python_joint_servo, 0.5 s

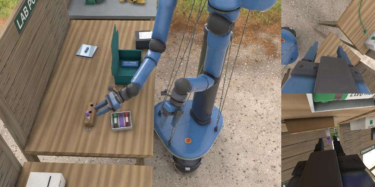R joints -36 20 63 -67 -41 -103, 666 45 87, 93 -7 -35, 7 100 0, 34. L joints 22 -10 136 0 -101 69, 404 346 164, 40 16 -90, 91 -1 40, 66. Torso joints 667. Base. Camera 874 1061 1346, -28 -60 -75, -90 44 -2
right.servo_j([-0.630, 0.346, 1.099, -1.164, -0.717, -1.805])
right.gripper.move(0.034)
left.servo_j([0.385, -0.171, 2.373, 0.004, -1.757, 1.210])
left.gripper.move(0.066)
torso.move(0.667)
base.move(0.000, 0.000, 0.000)

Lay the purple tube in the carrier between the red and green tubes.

right.servo_j([-0.579, 0.472, 0.862, -1.273, -0.638, -1.657])
base.move(0.000, 0.000, 0.001)
